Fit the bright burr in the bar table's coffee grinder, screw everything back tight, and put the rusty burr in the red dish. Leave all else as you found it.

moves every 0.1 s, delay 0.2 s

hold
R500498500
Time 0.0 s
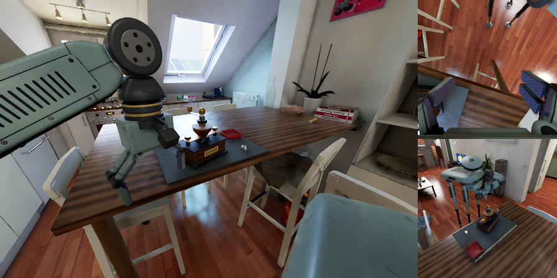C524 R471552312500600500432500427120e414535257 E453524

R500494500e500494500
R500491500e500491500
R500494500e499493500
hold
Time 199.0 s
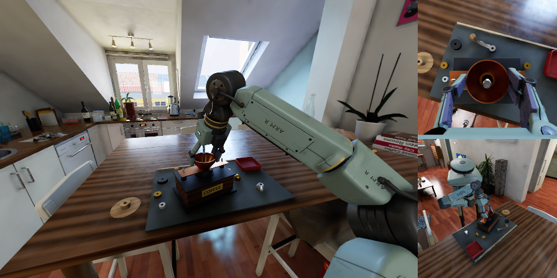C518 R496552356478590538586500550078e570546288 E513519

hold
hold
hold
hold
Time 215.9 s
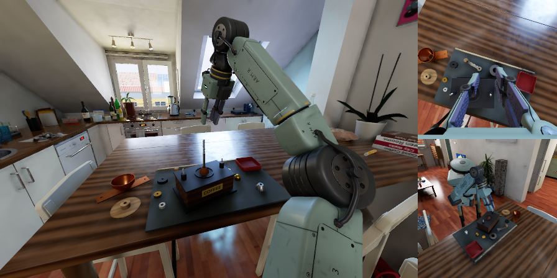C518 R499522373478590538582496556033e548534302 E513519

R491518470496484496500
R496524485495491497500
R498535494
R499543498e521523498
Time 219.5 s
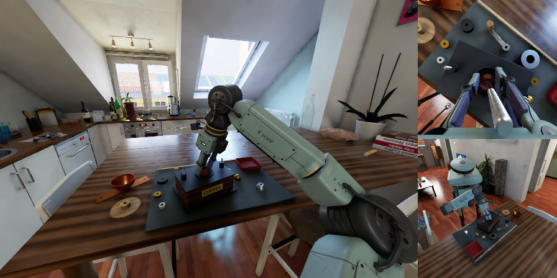C518 R494561357475593526561495579030e569557298 E513519

R500477499
R500469499
R500467499
R500466499
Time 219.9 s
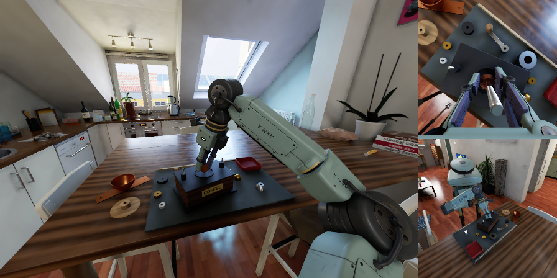C518 R494556357475593525561495579030e567554298 E513519

R500467499
R500468499
R500469499
R500469499
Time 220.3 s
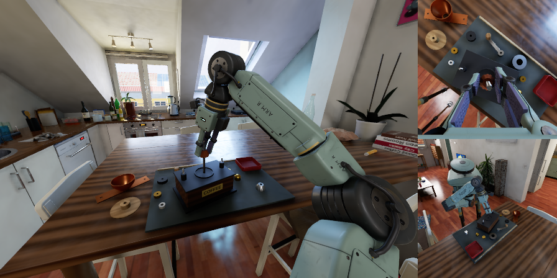C518 R494542357475593525561495579030e562545298 E513519

R499472499
R501475500
R506479505502503501500
R514483511504506501500
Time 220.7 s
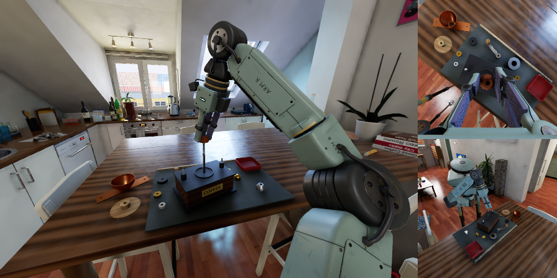C518 R494530357475593525561495579030e556538298 E513519

R525490522504510501500
R534493531502513501500
R539496536501515501500
R540499537501516500500e493500506
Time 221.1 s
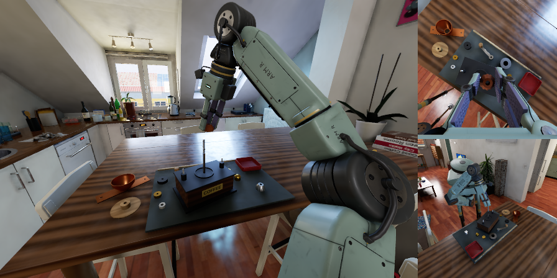C518 R500523362476592531567493574030e554534296 E513519

R541503536501516500500e492503509
R541506536501516500500e491503510
R541508537500516500500e488502511
R539510537500516500500e486501513
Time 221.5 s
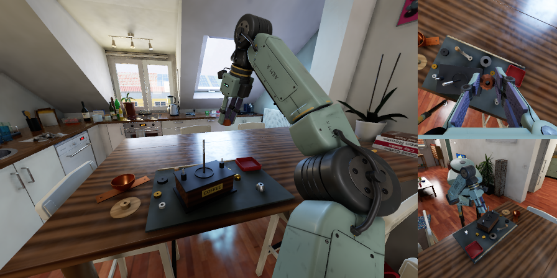C518 R517522377482591536582494557030e551533298 E513519

R539514536500516500500e484502514
R538518534500515500500e481504517
R530523527498511499500
R520527521497508498500
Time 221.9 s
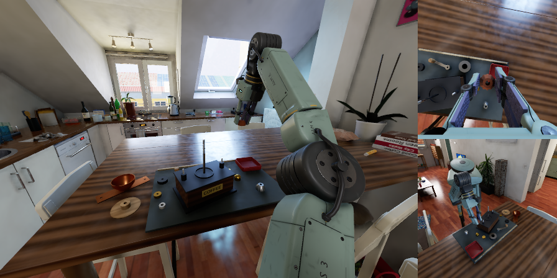C518 R535527392490592538593495536030e544534304 E513519

R510531512498505498500
R504536504
R502544500499500500500
R500551499
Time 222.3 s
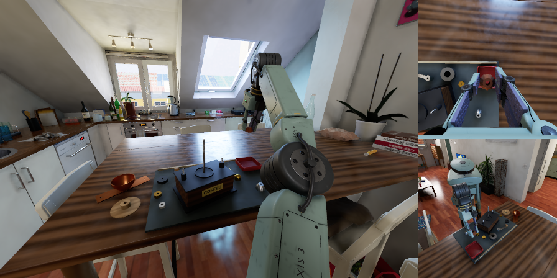C518 R544538401496593536597495524030e542538309 E513519

R498552500
R499547500
R500534499
R500520499
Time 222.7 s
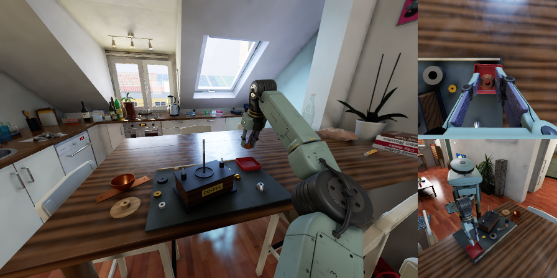C518 R544558401496593536597494524030e559552306 E513519

R500510500
R500503500
hold
hold
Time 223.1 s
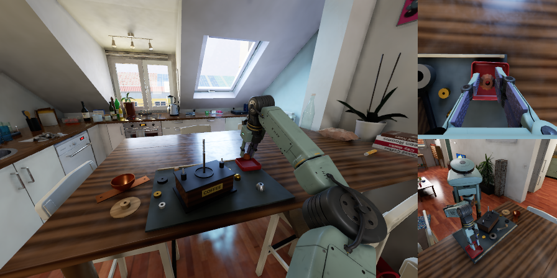C518 R544569401496593536597495524030e564558304 E513519

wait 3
R504503499501501500500
R508509499501502500500
R507515499
R502519500
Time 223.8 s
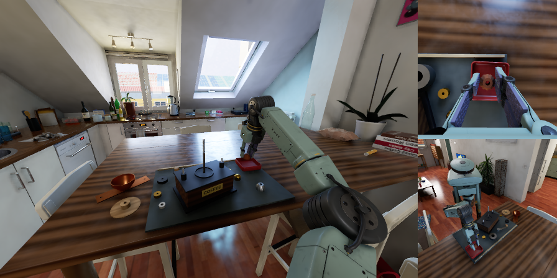C518 R545569401496593536597495524030e565559304 E513519

R500516500
R500511500
hold
R500501500500500500510
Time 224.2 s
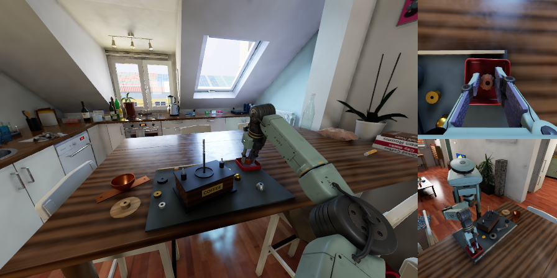C518 R546576401497593536597495523030e568563302 E513519

R500500500500500500506
hold
hold
hold
